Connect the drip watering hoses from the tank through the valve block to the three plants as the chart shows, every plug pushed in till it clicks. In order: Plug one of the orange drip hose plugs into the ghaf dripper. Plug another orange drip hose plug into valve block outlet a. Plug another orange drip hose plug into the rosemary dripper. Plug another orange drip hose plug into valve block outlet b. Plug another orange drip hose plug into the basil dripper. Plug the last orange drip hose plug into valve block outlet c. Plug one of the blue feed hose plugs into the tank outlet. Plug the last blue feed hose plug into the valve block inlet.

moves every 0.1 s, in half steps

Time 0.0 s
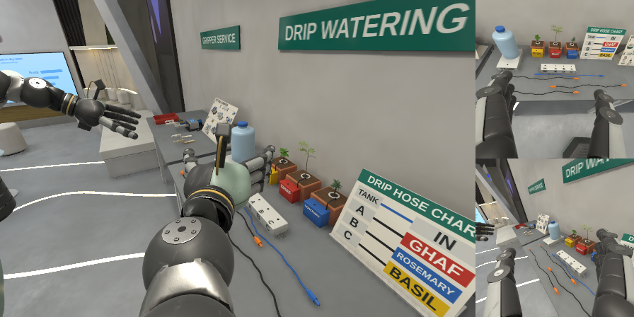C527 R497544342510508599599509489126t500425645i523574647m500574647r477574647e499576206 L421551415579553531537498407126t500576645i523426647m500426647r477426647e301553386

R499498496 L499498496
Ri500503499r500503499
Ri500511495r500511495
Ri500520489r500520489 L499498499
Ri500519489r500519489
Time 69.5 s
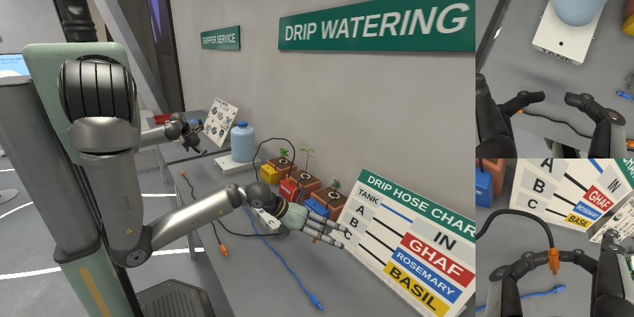C527 R563627378582556492533442425009t500484628i523584643m500511629r477589640e436603348 L452626517533589531569500427027t500523629i523397629m500478630r477398629e361596483

R521498602553506465500
R524500601553500465500e496500527
R526502603555494467500
R528504606555490469500
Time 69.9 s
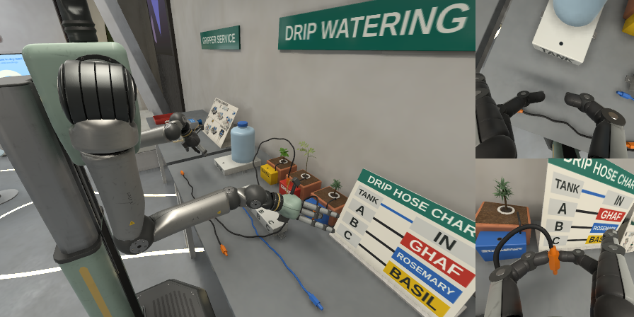C527 R569626401594533508519469407009t500484628i523584643m500511629r477589640e435603356 L452626517533589531569500427027t500523629i523397629m500478630r477398629e361596483

R534504608553486471500
R533506599545484477500m500480488
R529506582532486484500
R525506560518490490500
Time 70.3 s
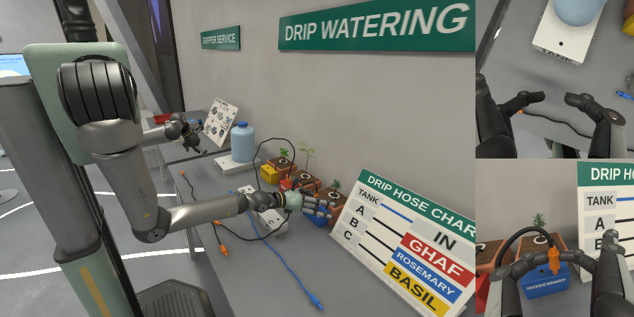C527 R576627423596511525525497403009t500484628i523584643m500511629r477589640e443603365 L452626517533589531569500427027t500523629i523397629m500478630r477398629e361596483

R519504541507496496500
R510500521
R503498506
hold
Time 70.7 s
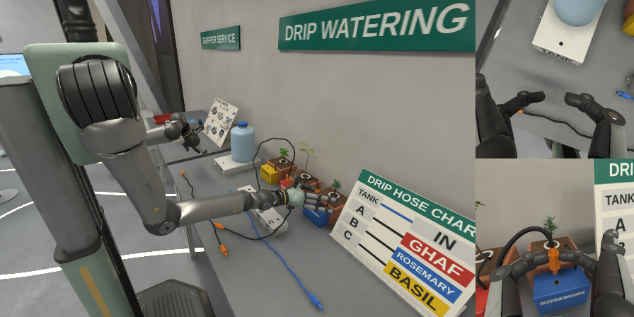C527 R579627429596508527527500404009t500484628i523584643m500511629r477589640e448602369 L452626517533589531569500427027t500523629i523397629m500478630r477398629e361596483

hold
hold
R499500499
R500500497
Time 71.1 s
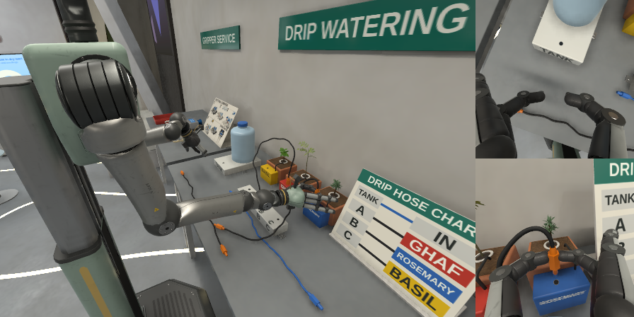C527 R579627429596508527527499404009t500484628i523584643m500511629r477589640e448602369 L452626517533589531569500427027t500523629i523397629m500478630r477398629e361596483

hold
hold
hold
hold
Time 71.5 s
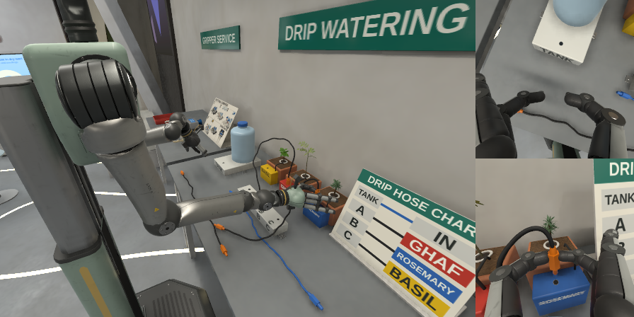C527 R579627429596508527527499404009t500484628i523584643m500511629r477589640e448602369 L452626517533589531569500427027t500523629i523397629m500478630r477398629e361596483

R497510497
R494522497500500497500
R496524499
R499520499
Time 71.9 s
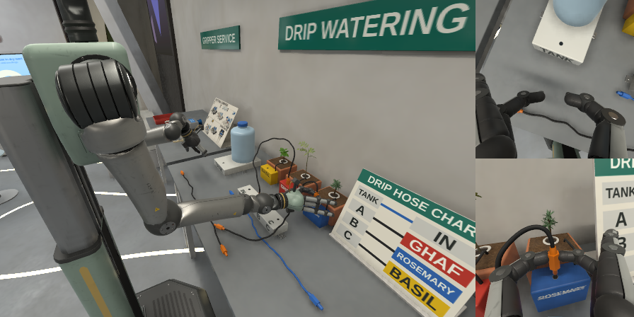C527 R579631429596507527527499404009t500484628i523584643m500511629r477589640e448602369 L452626517533589531569500427027t500523629i523397629m500478630r477398629e361596483

R503514500
R503512500
R504510501
R503510500
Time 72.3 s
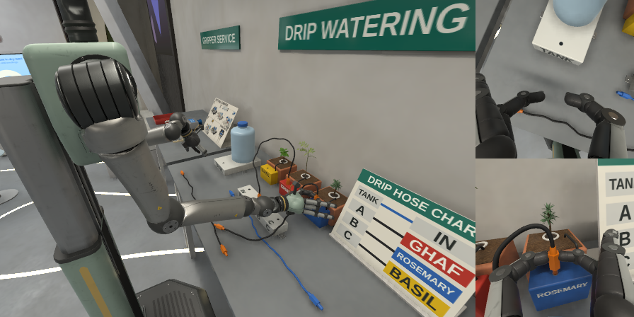C527 R580634429596507527527499404009t500484628i523584643m500511629r477589640e450601370 L452626517533589531569500427027t500523629i523397629m500478630r477398629e361596483

R500508497
R497510497
R496512496499500501500
R493514496
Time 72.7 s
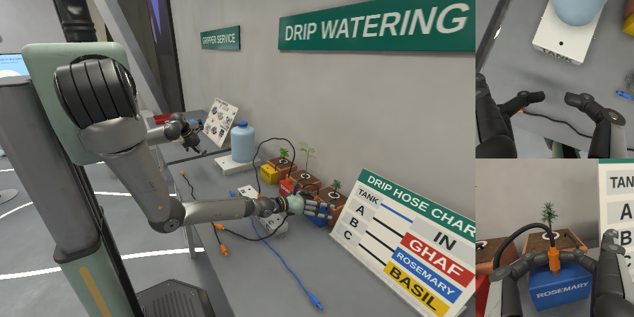C527 R580635429596507527527499404009t500484628i523584643m500511629r477589640e451601371 L452625517533589531569500427027t500523629i523397629m500478630r477398629e361596482

hold
hold
hold
hold
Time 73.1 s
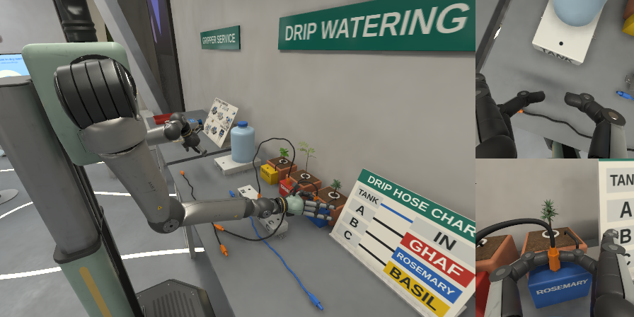C527 R579636429596507527527498404009t500484628i523584643m500511629r477589640e450601371 L452626517533589531569500427027t500523629i523397629m500478630r477398629e361596482

R497506497500500503500
R494508497499500504500
R494512497
R494518497
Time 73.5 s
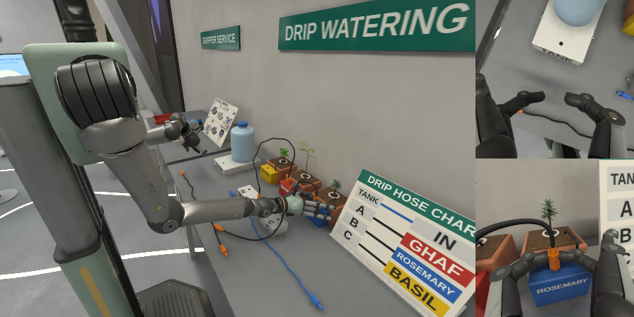C527 R579636429596508527527498404009t500484628i523584643m500511629r477589640e450601370 L452626517533589531569500427027t500523629i523397629m500478630r477398629e361596483

R496522496
R496524496
R496524496
hold
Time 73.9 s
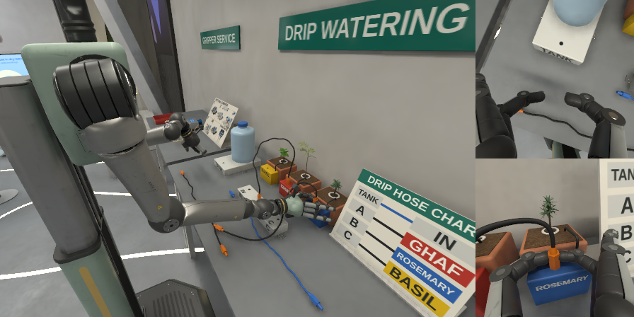C527 R579638429596508527527498404009t500484628i523584643m500511629r477589640e451601371 L452626517533589531569500427027t500523629i523397629m500478630r477398629e361596482

R497512497
R497508497
hold
hold
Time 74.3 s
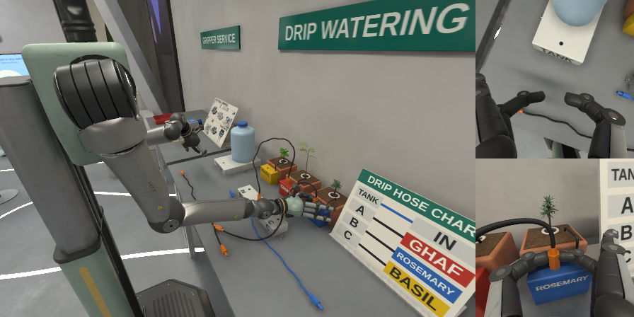C527 R579637429596508527527498404009t500484628i523584643m500511629r477589640e450601371 L452626517533589531569500427027t500523629i523397629m500478630r477398629e361596483

hold
R496506499t500507497i500502499m500489495
R496504499t500500499i500501500m500499500
R496502499t500499500m500499500
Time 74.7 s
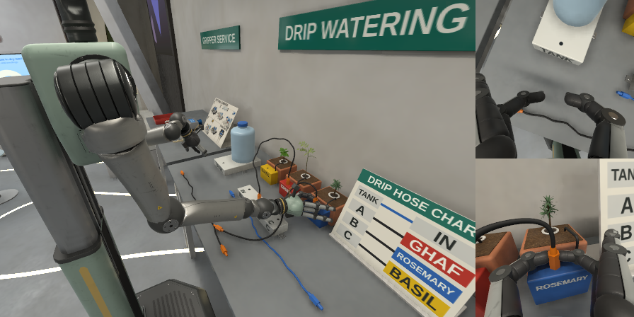C527 R579637429596508527527498404010t500484628i523585643m500512630r477589640e450601371 L452626517533589531569500427027t500523629i523397629m500478630r477398629e361596483

R497500500m500500499
R497496500t500499499i500499500m500500499
R494494500i500501500m500500499r500501499
R487492496t500495500i500503498m500505500r500503498
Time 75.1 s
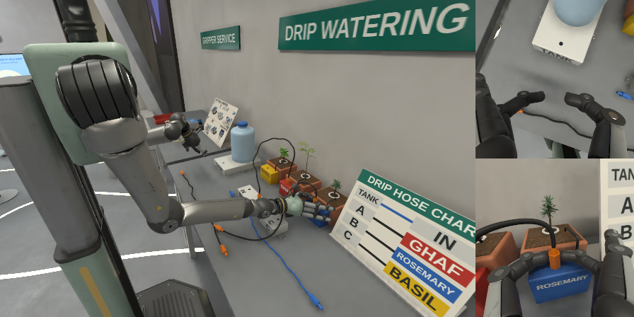C527 R578637429596509527527498404014t500482628i523584643m500514630r477589640e449601371 L452626517533589531569500427027t500523629i523397629m500478630r477398629e361596483

R479488493t500493501i500511493m500509500r500506496
R467484491t500495501i500512492m500509500r500511491e471506481
R460480486i500510493m500504501r500509493
R463478486i500506495r500507494
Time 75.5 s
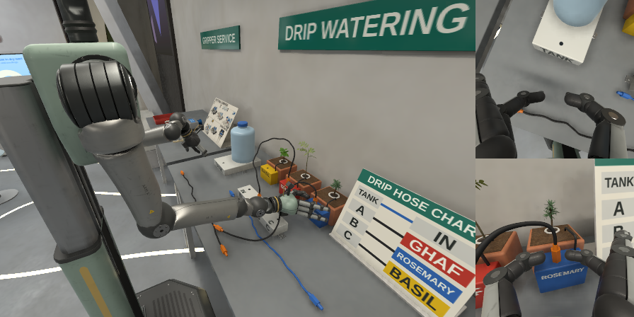C527 R572634428596509527527498404028t500477628i523596635m500523630r477595636e443603367 L452626517533589531569500427027t500523629i523397629m500478630r477398629e361596483

R469480489i500505496r500507494
R476484490r500504497
R483488492i500504497r500504496
R490494496i500504496r500504497
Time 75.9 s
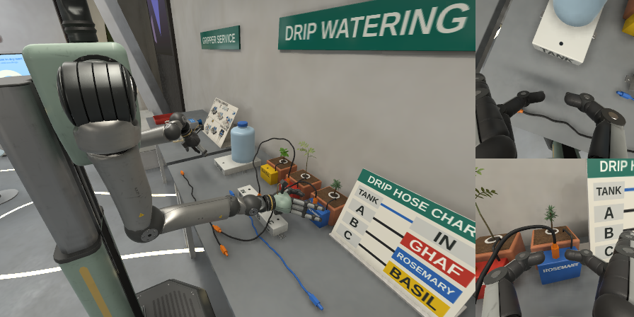C527 R567631426596509527527498404028t500476629i523600632m500522631r477600632e437603364 L452626517533589531569500427027t500523629i523397629m500478630r477398629e361596483

Ri500503497
Ri500504497
Ri500503498
Ri500503497
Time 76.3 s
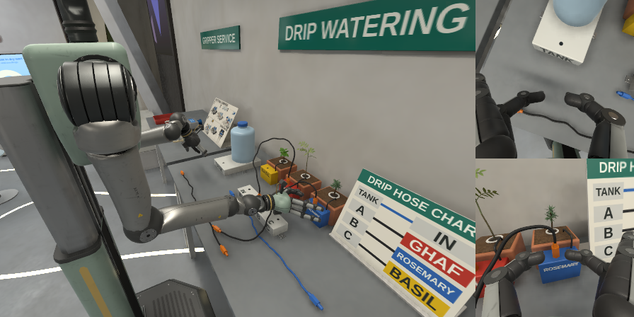C527 R566631426596509527527498404028t500476629i523602630m500522631r477602629e437603364 L452626517533589531569500427027t500523629i523397629m500478630r477398629e361596483

Ri500501499
hold
R496498496i500502498
R479500482
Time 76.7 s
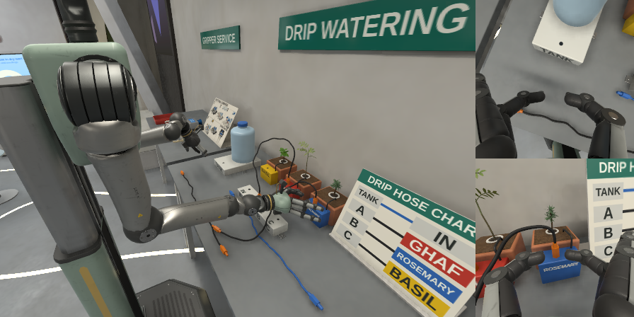C527 R566631426596509527527498404028t500476629i523601631m500522631r477602629e436603364 L452626517533589531569500427027t500523629i523397629m500478630r477398629e361596483

R458502465500498503500
R434502453499494513500
R416500446498492525500i500503497
R400498451501488545500e418482426
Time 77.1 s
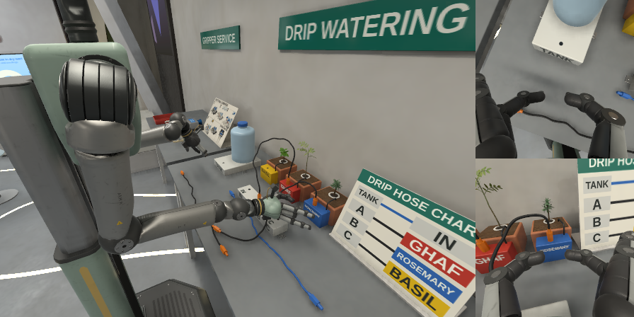C527 R553632417593519530531500405028t500476629i523601631m500522631r477602629e423602354 L452626517533589531569500427027t500523629i523397629m500478630r477398629e361596483

R396498458504488562500
R398500468508494572500
R402502477512504576500
R408504486512518573500
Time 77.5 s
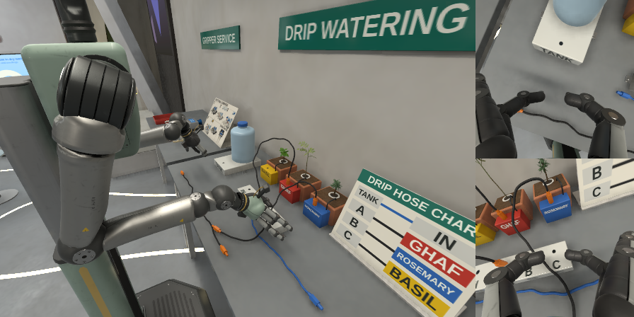C527 R530633410572559537529522407028t500476629i523601631m500522631r477602629e409597346 L452625517533589531569500427027t500523629i523397629m500478630r477398629e361596483

R414506491510528571500e490498527
R424508501508532564500e546514475
R432510504504532557500e609526422
R438514504499532550500e664524397
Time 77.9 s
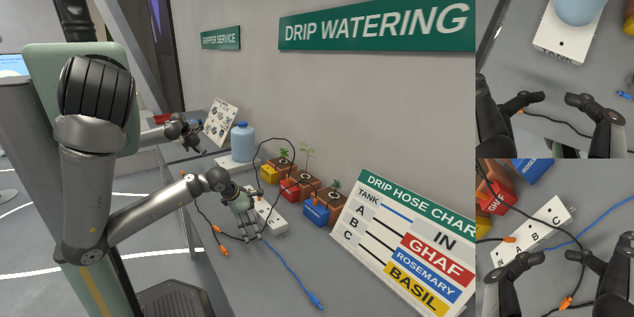C527 R512635410545585529494535406028t500476629i523601631m500522631r477602629e416599341 L452626518533589531569500427027t500523629i523397629m500478630r477398629e361596482

R446518504496530541500e685508407
R449520501493530538500e665494440
R446522504491532538500e617492483
R427534515485540544500e587496517
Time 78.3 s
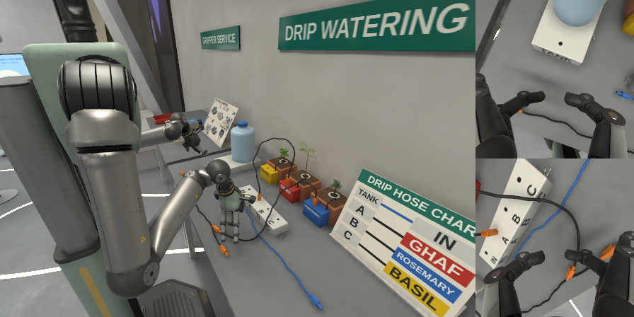C527 R499640411523596518464526410028t500476629i523601631m500522631r477602629e449599327 L452626517533589531569500427027t500523629i523397629m500478630r477398629e361596483

R414546520479544547500e552504544
R421550518482536538500e515510551
R438546518486524526500e491512544
R458536512e488510530
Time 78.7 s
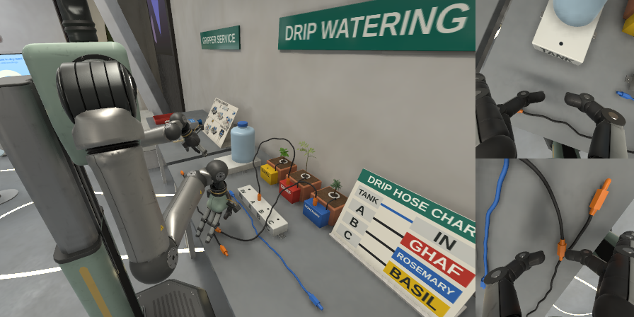C527 R482650415499600503438501421028t500476629i523601631m500522631r477602629e454600335 L452626517533589531569500427027t500523629i523397629m500478630r477398629e361596482

R470526508499502504500e488506516
R486514503
hold
hold
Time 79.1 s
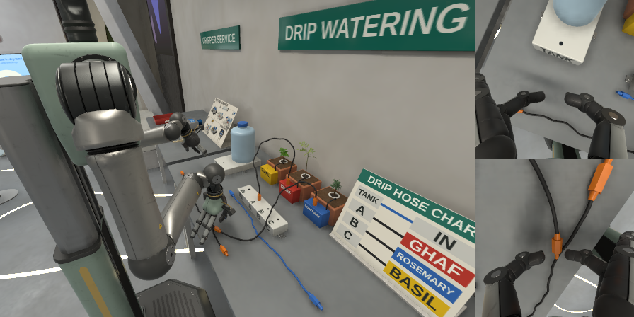C527 R478654416497600502437500422028t500476629i523601631m500522631r477602629e452601337 L452626517533589531569500427027t500523629i523397629m500478630r477398629e361596483

hold
hold
R500500497
R501502496
R503506494500498500500
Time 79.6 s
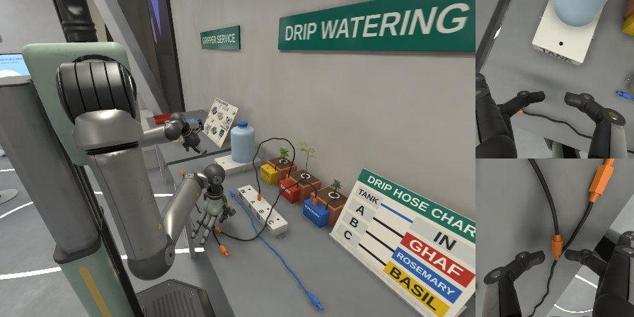C527 R479654416497600502438500422028t500476629i523601631m500522631r477602629e452601337 L452626517533589531569500427027t500523629i523397629m500478630r477398629e361596483

R504508493500496500500
R504510493
R501510496
R501510499
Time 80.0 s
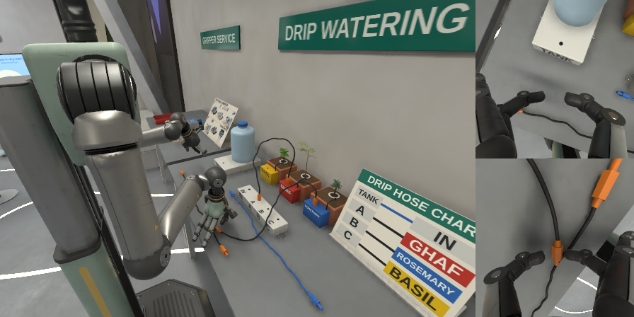C527 R480656415497600502439500421028t500476629i523601631m500522631r477602629e449601338 L452626517533589531569500427027t500523629i523397629m500478630r477398629e361596483

R501510499
R503510497
R504508499
R503504503
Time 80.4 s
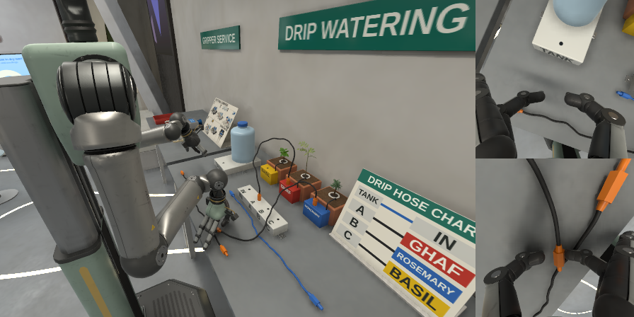C527 R481659415497600502439500421028t500476629i523601631m500522631r477602629e447602339 L452626517533589531569500427027t500523629i523397629m500478630r477398629e361596483

R501500504
R501500504
R501502501
R500502497
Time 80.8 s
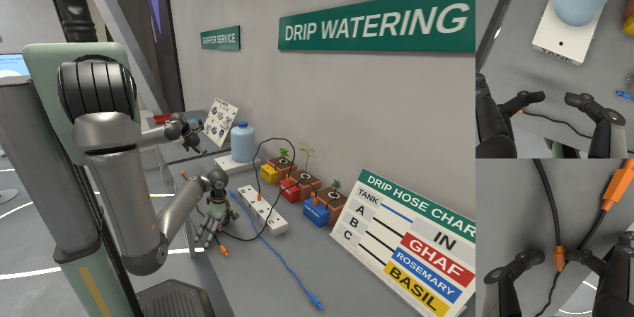C527 R481659416497600502439500421028t500476629i523601631m500522631r477602629e447602341 L452626517533589531569500427027t500523629i523397629m500478630r477398629e361596483

R497502494
R497504494
R499504496
R499504499
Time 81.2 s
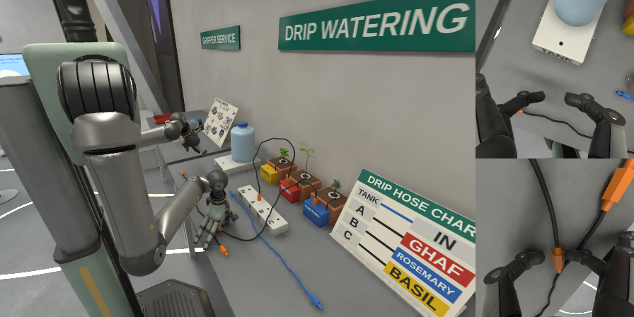C527 R481660415497600502439500421027t500476629i523601631m500522630r477602629e446602340 L452626517533589531569500427027t500523629i523397629m500478630r477398629e361596483

R499504499
R500498497
hold
hold
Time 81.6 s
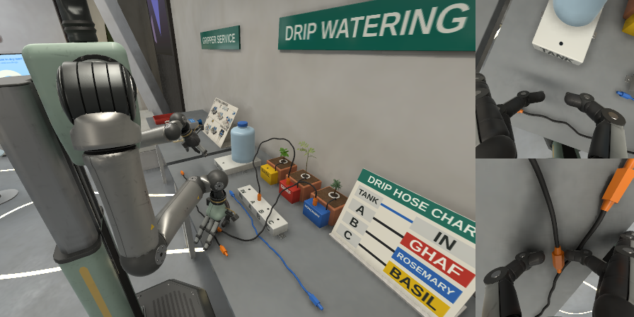C527 R481660415497600502439499421027t500476629i523601631m500522630r477602629e446602340 L452626517533589531569500427027t500523629i523397629m500478630r477398629e361596483

R499500499
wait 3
R499502499
Rt500502500i500502498m500499500
Rt500505500m500495500
hold
Rt500504500
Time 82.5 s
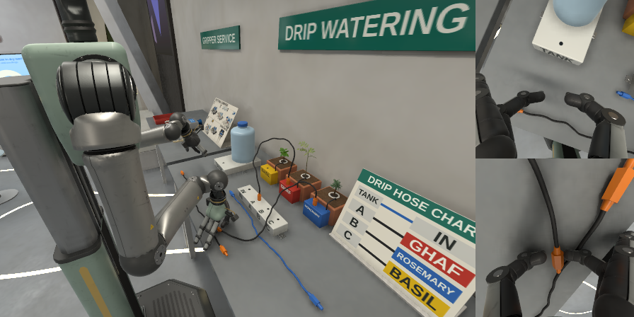C527 R481660415497600502439499421023t500480629i523600632m500520630r477602629e446602340 L452626517533589531569500427027t500523629i523397629m500478630r477398629e361596483

Rt500503500m500495500
Rm500501500
Rt500503500m500501500
Rt500503500
Rt500503500
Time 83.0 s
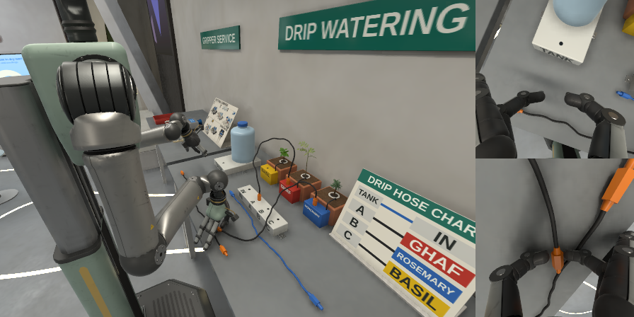C527 R481660415497600502439499421019t500484629i523600632m500521630r477602629e446602340 L452626517533589531569500427027t500523629i523397629m500478630r477398629e361596483

Rt500503500
Rt500503500
Rt500503500
hold
Rt500502500
Rt500500499m500496499
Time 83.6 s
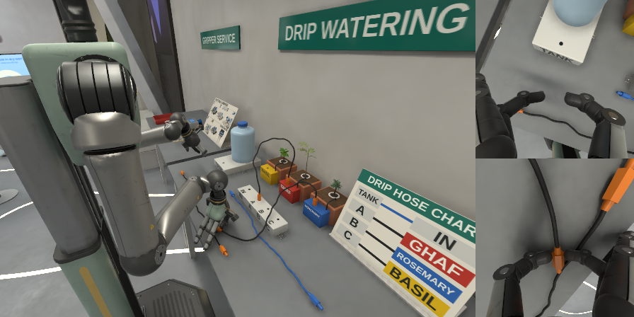C527 R481660415497600502439499421016t500487629i523600632m500521630r477602629e446602340 L452626517533589531569500427027t500523629i523397629m500478630r477398629e361596483

Rt500505496i500499500m500487495r500495504
Rt500510492i500497503m500480489r500494505
Rt500511492i500494505m500479488r500494505
Rt500511493i500493505m500481489r500494505
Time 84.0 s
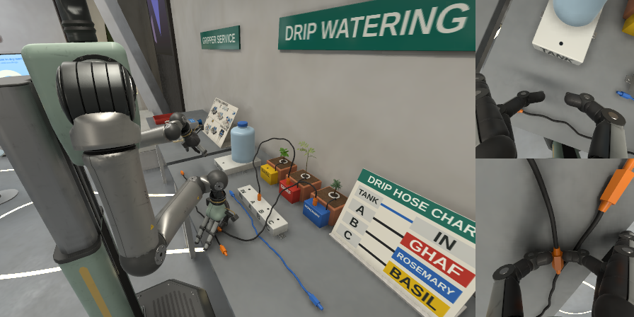C527 R481660415497600501439499421011t500488627i523598633m500517629r477597634e446602340 L452626517533589531569500427027t500523629i523397629m500478630r477398629e361596483

Ri500492506m500481490r500494505
Rr500493505
Rr500493504
R500502500
Rt500511493m500480490r500495503
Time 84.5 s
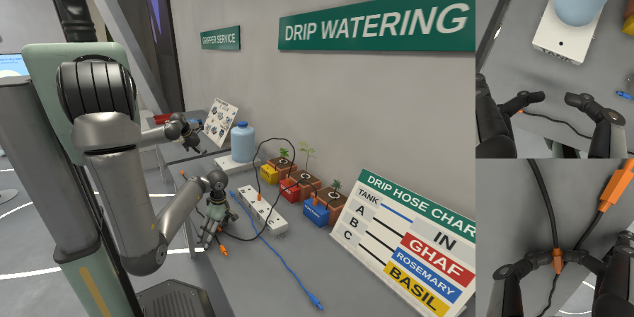C527 R481660415496600501439499421011t500488628i523597634m500517629r477587640e446602340 L452626517533589531569500427027t500523629i523397629m500478630r477398629e361596483

Rr500493504
hold
R501490499501500499500
R506470503t500509495m500484492r500496502
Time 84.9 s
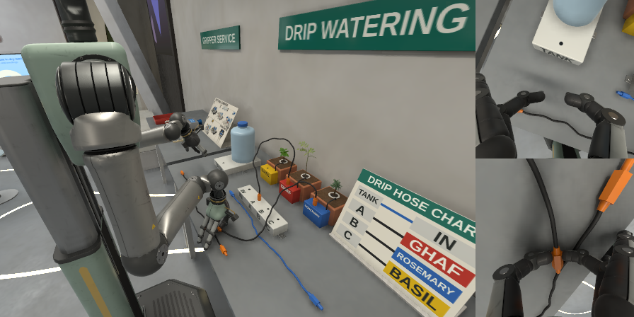C527 R481659415496600500439498421011t500488628i523595636m500517629r477585642e448602340 L452626517533589531569500427027t500523629i523397629m500478630r477398629e361596483

R510450507506492491500t500507496i500495504m500488494r500498501
R517434508508480477500t500505498i500498501m500491497r500501499
R520432508509468467500t500502499i500502498m500495498r500505497
R524440510509460462500i500505496m500496498r500508495
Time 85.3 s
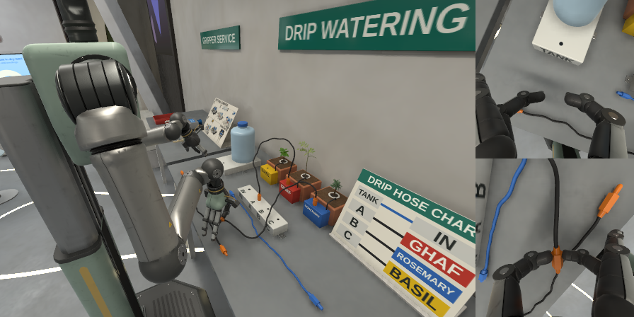C527 R485647417511599505451510414012t500488629i523588641m500518630r477584642e462598332 L452626517533589531569500427027t500523629i523397629m500478630r477398629e361596483

R526454511511456460500i500509494r500508495
R528462511508454460500i500509493r500507496
R530466512505452463500m500495498r500505497
R531472514504450465500i500503498
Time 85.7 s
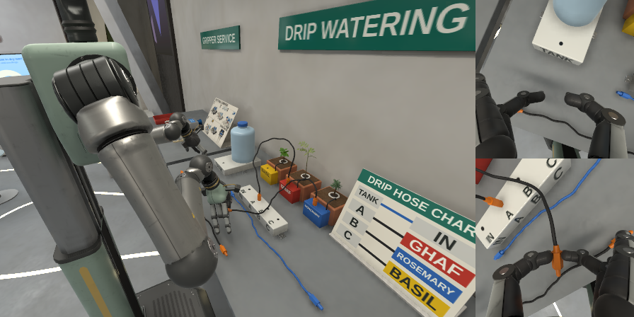C527 R492638420536592518488524404011t500488628i523596635m500517630r477594636e480588324 L452625517533589531569500427027t500523629i523397629m500478630r477398629e361596483

R527478512504448467500t500503498i500498501m500495498
R528480511505448469500t500504498m500494498r500499500e482488452
R530482512507446470500i500497502m500493497e438502434
R531486511507446470500t500505497i500497502m500492497r500498501e444490426
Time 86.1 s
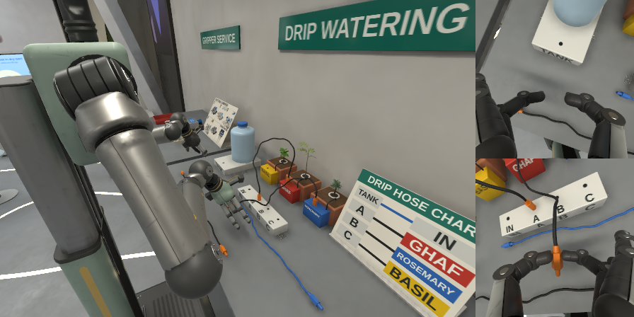C527 R499633423546581537532524408011t500488629i523594636m500517630r477593637e479584314 L452626517533589531569500427027t500523629i523397629m500478630r477398629e361596482

R533488509510446473500t500506497i500497502m500491496r500498502e482466432
R535492509514446474500i500497502r500497502e516448443
R538494509517446477500t500507496i500497502m500490495r500497502
R540496511519444477500
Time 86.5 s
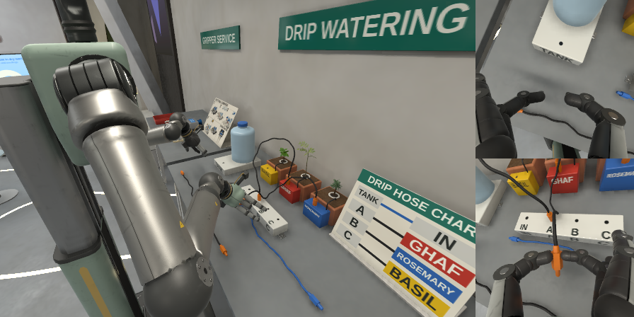C527 R507631426541568561570520431010t500488629i523591638m500516630r477590639e480574302 L452626517533589531569500427027t500523629i523397629m500478630r477398629e361596483

R538496512524446478500t500508495i500497502m500488494r500498501
R538498512527448481500
R541498512529450481500t500509494i500497502m500487493r500497502
R545500513532450481500
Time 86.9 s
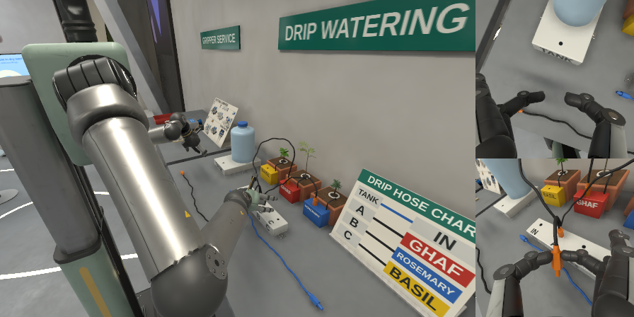C527 R514631430521549585593517468010t500488629i523588640m500516630r477588640e486567299 L452625517533589531569500427027t500523629i523397629m500478630r477398629e361596483

R545502513534450483500t500510494i500497502m500485492r500497502
R544504515535452481500
R541506518534458483500t500510493i500497501m500484491r500497501
R536506515531464485500
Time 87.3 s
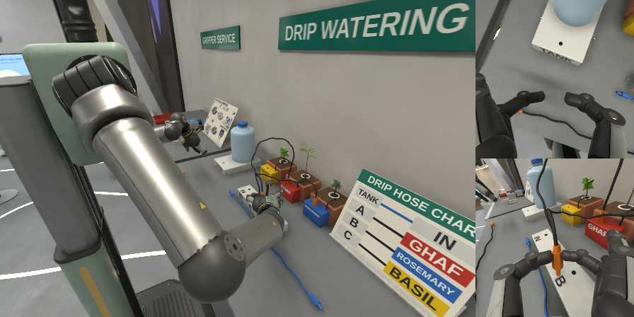C527 R524632433494525597600506505010t500489629i523585642m500516630r477585642e492570309 L452625517533589531569500427027t500523629i523397629m500478630r477398629e361596483

R528504514524474490500t500511492i500497501m500482490r500497501
R524504512514484494500
R517504508507492496500t500512492i500497502m500481489r500497502
hold
